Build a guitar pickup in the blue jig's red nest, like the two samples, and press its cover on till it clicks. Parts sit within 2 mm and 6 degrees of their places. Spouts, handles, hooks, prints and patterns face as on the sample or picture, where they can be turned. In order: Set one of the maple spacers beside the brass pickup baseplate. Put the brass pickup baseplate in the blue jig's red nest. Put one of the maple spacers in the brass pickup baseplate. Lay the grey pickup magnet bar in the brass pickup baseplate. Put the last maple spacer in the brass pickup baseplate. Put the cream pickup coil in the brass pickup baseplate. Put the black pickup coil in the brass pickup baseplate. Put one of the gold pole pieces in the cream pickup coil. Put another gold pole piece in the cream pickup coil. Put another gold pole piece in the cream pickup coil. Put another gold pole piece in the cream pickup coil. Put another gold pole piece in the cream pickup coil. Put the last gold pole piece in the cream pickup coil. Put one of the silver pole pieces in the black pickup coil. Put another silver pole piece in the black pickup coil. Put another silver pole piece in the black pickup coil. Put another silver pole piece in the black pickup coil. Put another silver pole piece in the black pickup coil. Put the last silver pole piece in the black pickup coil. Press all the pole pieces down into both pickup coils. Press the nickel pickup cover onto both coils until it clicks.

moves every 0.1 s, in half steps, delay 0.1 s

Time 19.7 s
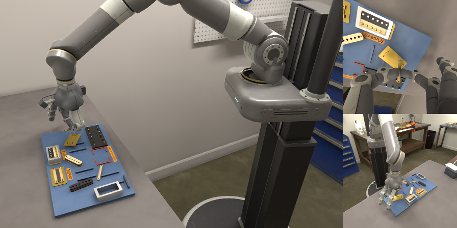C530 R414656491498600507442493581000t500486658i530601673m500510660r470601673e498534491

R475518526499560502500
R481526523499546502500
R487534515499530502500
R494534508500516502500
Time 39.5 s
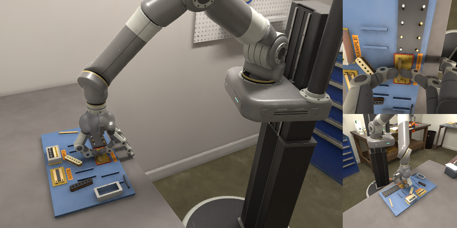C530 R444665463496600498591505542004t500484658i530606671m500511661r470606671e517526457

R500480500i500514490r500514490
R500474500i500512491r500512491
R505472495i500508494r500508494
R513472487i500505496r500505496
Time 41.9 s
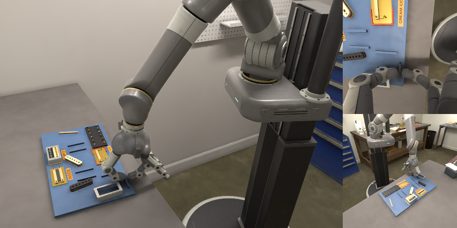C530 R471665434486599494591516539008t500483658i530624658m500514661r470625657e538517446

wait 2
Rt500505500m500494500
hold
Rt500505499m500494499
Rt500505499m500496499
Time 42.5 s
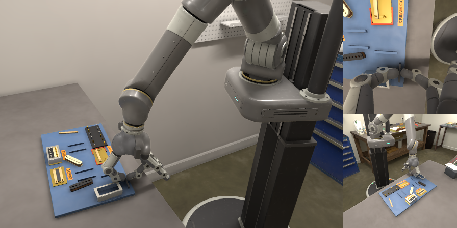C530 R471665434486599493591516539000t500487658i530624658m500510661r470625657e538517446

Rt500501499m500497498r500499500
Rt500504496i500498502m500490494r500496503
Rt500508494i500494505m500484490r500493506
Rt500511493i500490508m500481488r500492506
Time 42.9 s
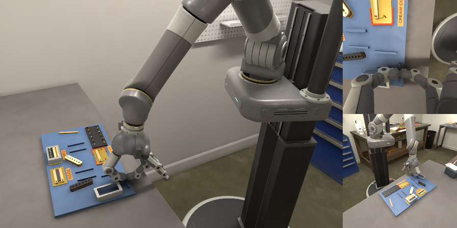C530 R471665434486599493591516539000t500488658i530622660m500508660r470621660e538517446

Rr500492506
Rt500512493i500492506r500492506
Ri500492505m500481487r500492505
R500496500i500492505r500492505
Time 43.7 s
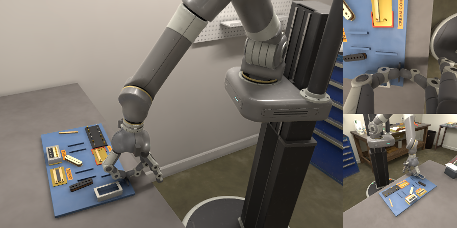C530 R470664436486599494591515539000t500488658i530601674m500508661r470601673e538516447

R476498549507498486500e470512513
R476500555508498482500i500497501r500496502e462518513
R476502555508498480500
R476504549508498480500
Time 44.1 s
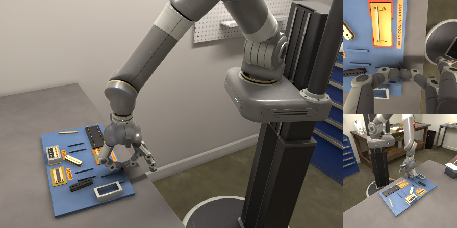C530 R465663448499600499591501541000t500488658i530597675m500508661r470595676e531520449

R480506538508500482500i500497501
R487504524507500486500
R493502514506498490500
hold
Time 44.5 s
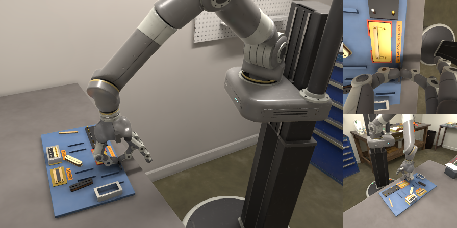C530 R462664454510599505590489542000t500488658i530595676m500508661r470595676e525525449

hold
hold
R500500500504502491500
R498502499507502484500
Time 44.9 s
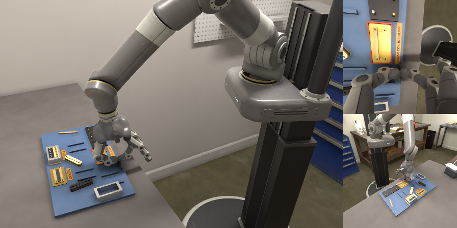C530 R463664454513599506590485541000t500488658i530595676m500508661r470595676e524527448

R496504499507500484500
R498502500506500488500
R498500500503500493500
hold
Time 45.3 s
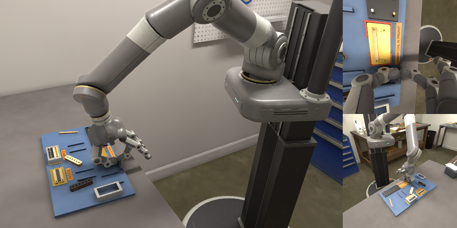C530 R462665454522597510588476540000t500488658i530595676m500508661r470595676e521532447

hold
hold
R497500497t500509495m500485491
R491500496t500503498m500495497
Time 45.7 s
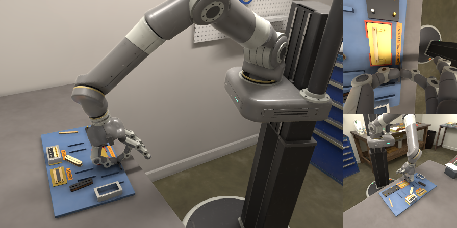C530 R462665454522597510588476540000t500488658i530595676m500508661r470595676e520533447

R489500496t500499500m500501500
R491500496t500498500m500502500
R493500496499500502500t500495500i500504498m500506500r500504498
R493500497497500505500t500494500i500515492m500508500r500516491
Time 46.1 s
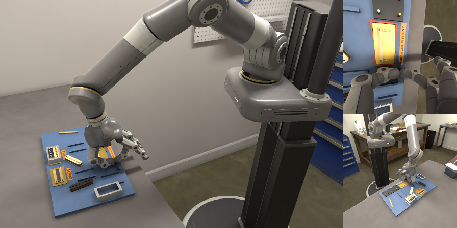C530 R459665453522597510588476540002t500486658i530595676m500511661r470595676e519534447

R498496499494500512500i500520489r500517491
R503494497492500518500i500519488m500503500r500516490
R509492496492500520500i500515489r500514490
R512494497492500520500i500510492m500500499r500512491
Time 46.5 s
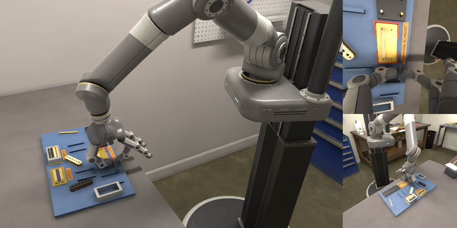C530 R460664452510599505590489541012t500482658i530618663m500517661r470616664e524527448

R512498497492500518500i500506495r500509493
R510500500493500514500i500503497
R506500501
hold
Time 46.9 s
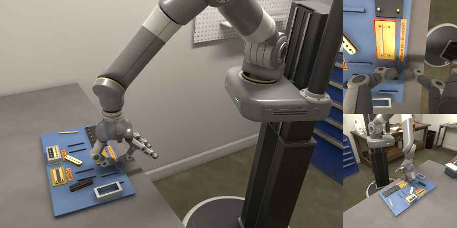C530 R461664452500600500591500542012t500481658i530624658m500516660r470625657e527521450

R500502500500500500500
hold
hold
R496502499
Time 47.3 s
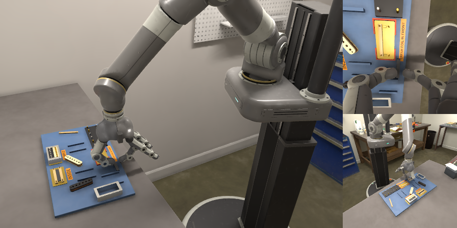C530 R461664452500600500591500542012t500481658i530624657m500516660r470625657e527521450

R494506499
R496508499
R498508499
R500504500
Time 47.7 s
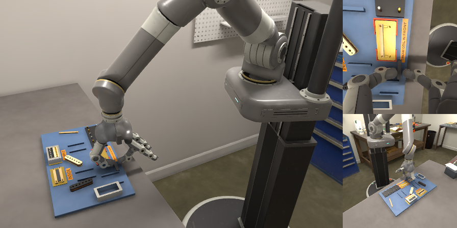C530 R460666451500600500591500542012t500481658i530624657m500516660r470625657e526523450

R500502500
hold
R500500500500502500500
hold
hold
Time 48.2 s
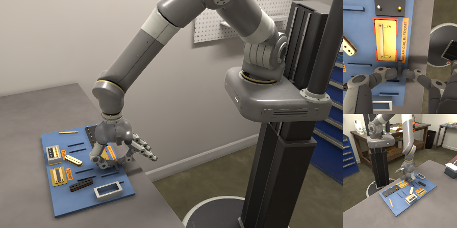C530 R460666451500600500591500541012t500481658i530624657m500516660r470625657e526523450

Rt500505500m500495500
hold
Rt500505500m500495500
Rt500504500m500495500
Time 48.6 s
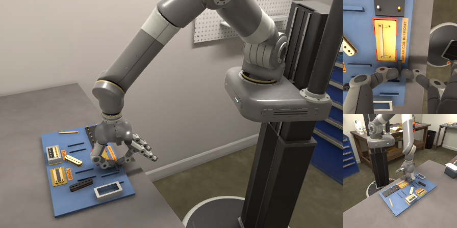C530 R460666451500600500591500541003t500485658i530624657m500512660r470625657e526523450

Rt500504500m500495500
Rt500500499m500498499
R500502500t500501497i500496504m500495496r500497502
Rt500502497i500493506r500493506
R500496502t500504498i500492506m500494497r500493506
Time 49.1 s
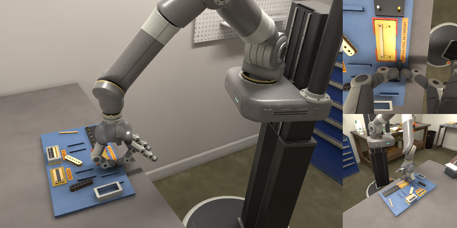C530 R460666451500600500591500541002t500485658i530623659m500511660r470622659e526523450

R500488502i500492506r500492506
R500480500i500492506r500492506
R500474500i500492505r500493505
R497472503i500492505r500492505
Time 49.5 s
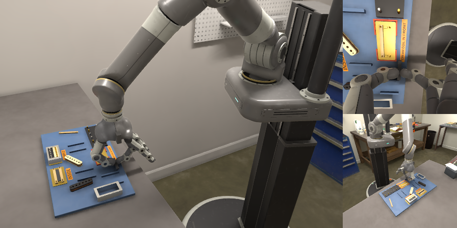C530 R460663451500600500591500541002t500486658i530612667m500511660r470613667e528521450

R490476509498500500500i500492505
R478482520i500493504r500495503
R463488533497498503500i500494503r500495503
R454496542495498503500
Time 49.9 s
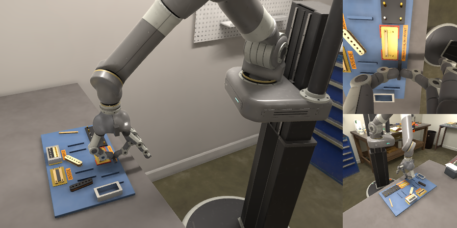C530 R457658454499600499591501541002t500486658i530603672m500511660r470605671e526519454

R453502544492500502500
R459508536494500501500
R472514523497500503500
R486518511
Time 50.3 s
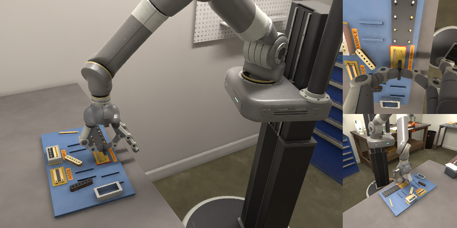C530 R447659463498600494591504542002t500486658i530600673m500511660r470602673e519522460

R495520505
R498514500
R500506500
hold
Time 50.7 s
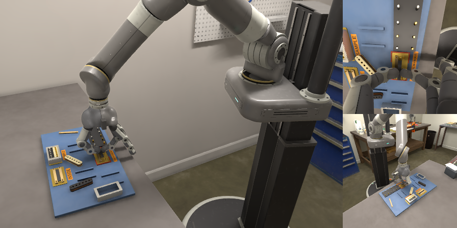C530 R446663463497600494591505541002t500486658i530600673m500511660r470602673e517524460

hold
hold
R500504500
R502508500
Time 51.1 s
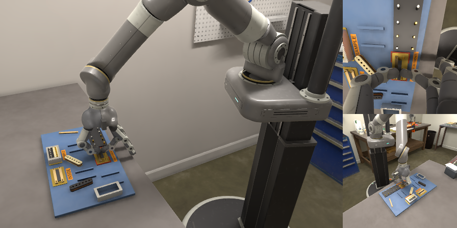C530 R446663463497600494591505541002t500486658i530600673m500511660r470602673e517524460

R500508500
R500508500
R499504502
R497502503
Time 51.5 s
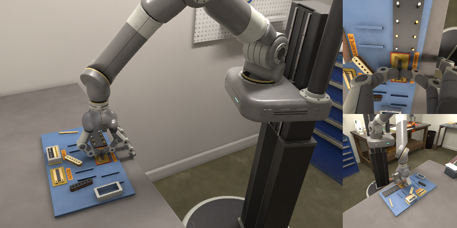C530 R446665464497600494591505541002t500486658i530600673m500511661r470602673e516525460

R496500501504500501500
R500500498507500503500
R500500500505500503500
hold
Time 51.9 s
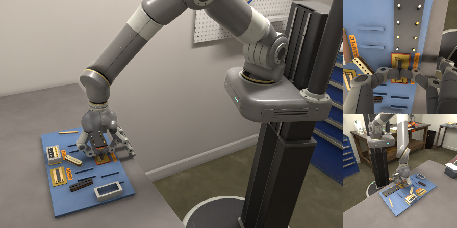C530 R446665464496600497591505541002t500486658i530600673m500511661r470602673e517525458

hold
R500500500
Rt500503499m500495498r500499500
Rt500501499m500498499
R500498500t500499500m500501500r500501500
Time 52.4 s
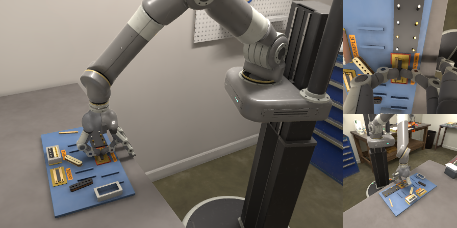C530 R446665464496600497591505541002t500486658i530600673m500511661r470601673e518525458

Rt500497500m500502500
R500496500t500496500m500504500
R500492500t500497500i500510494m500504500r500508494
R500484500i500514491r500512492
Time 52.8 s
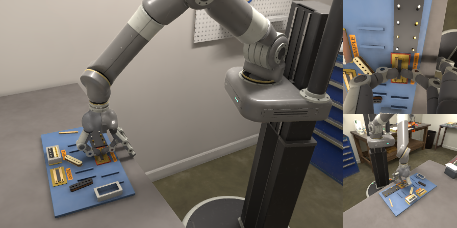C530 R446664464496600497591505541007t500483658i530601673m500513661r470603673e518525458

R500476500i500515491r500514490
R500474500i500511493r500513490
R502484500i500509494r500510492
Ri500507494
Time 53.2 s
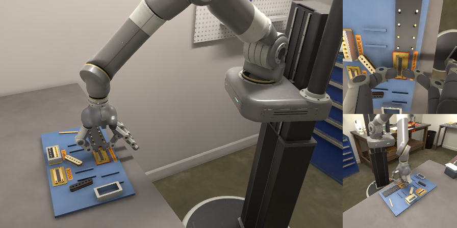C530 R446659464495600497591505541010t500482658i530618662m500515661r470619661e520522458

R500500500r500503497
Ri500502498m500500499r500501499
R499498502i500503497m500501499
R494492508502494500500i500503497
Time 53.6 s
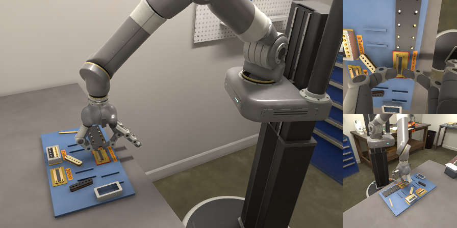C530 R446659464496600497591505541010t500482658i530620661m500515660r470624657e520522458

R483486514502484500500i500505496
R468484528500468498500
R455486543500454498500
R443492554501444498500
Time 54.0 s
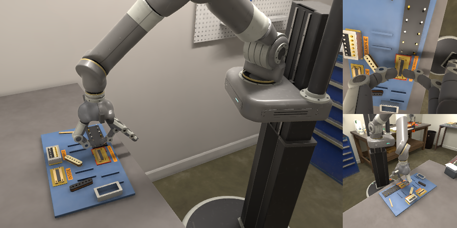C530 R441656468497600498582504557011t500482658i530622659m500516660r470624657e516523464

R438496558501438498500
R434498559502436500500
R432500561500434500500
R434502561500434500500
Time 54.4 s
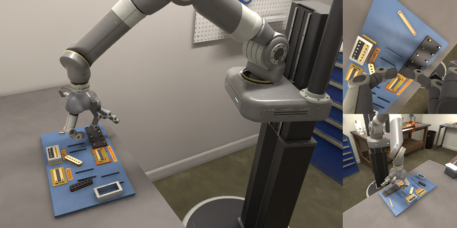C530 R426655481499600498546502589011t500482658i530623658m500516660r470624657e505529477

R436504560502436500500
R440508553502440501500
R449512545500450502500
R467518532500466500500
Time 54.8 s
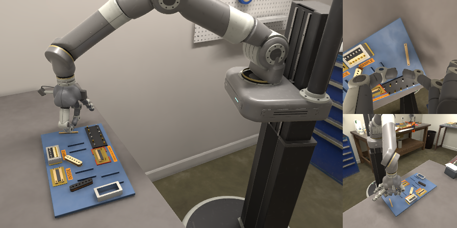C530 R413657493500600500500500600011t500482658i530623658m500516660r470624657e496538488

R480520519500478502500
R489512507500490502500
R499502502
hold
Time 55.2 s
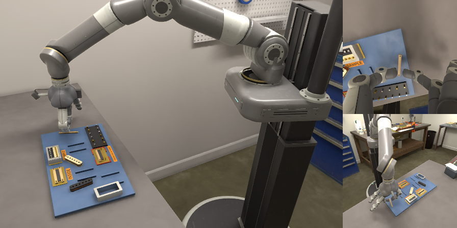C530 R409660497501600500486500599011t500482658i530623658m500516660r470624657e494542490

hold
R500510498
R500522498
R500526500
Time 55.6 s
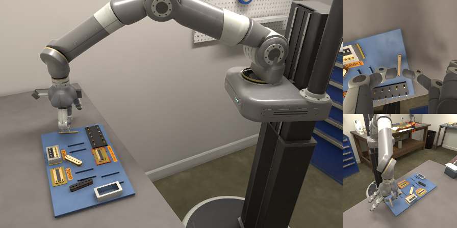C530 R409662497500600500486500599011t500482658i530623658m500516660r470624657e494543490

R500522500
R500516500
R500510500
hold
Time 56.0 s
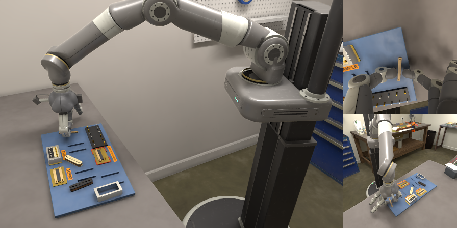C530 R409666497500600500486500599011t500482658i530623658m500516660r470624657e493546490

hold
hold
Rt500505499m500495500
hold
Rt500505500m500495500
